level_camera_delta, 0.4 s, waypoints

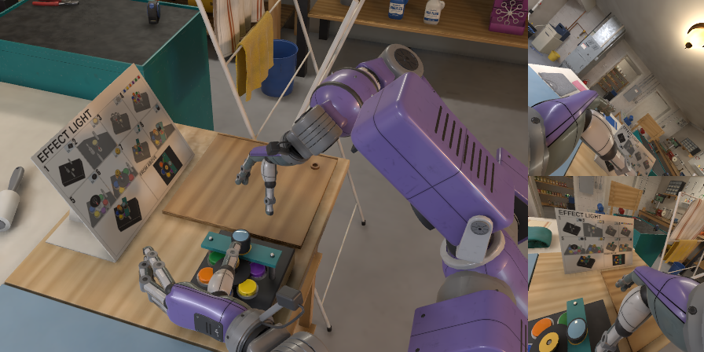R -22 774 870, -25 94 -22, -48 8 87, 96, tips 15 -11 123, 24 106 124, 7 106 126, -10 41 66. L -101 582 533, -15 8 98, 99 4 15, 96, tips 15 12 123, 21 -106 124, 4 -106 125, -13 -107 122. Base. Camera 986, 0 64 77, 100 1 0

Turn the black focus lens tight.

R518492537488473520500t500499499i500500500m500500500r500500499 L500501500 B500500500
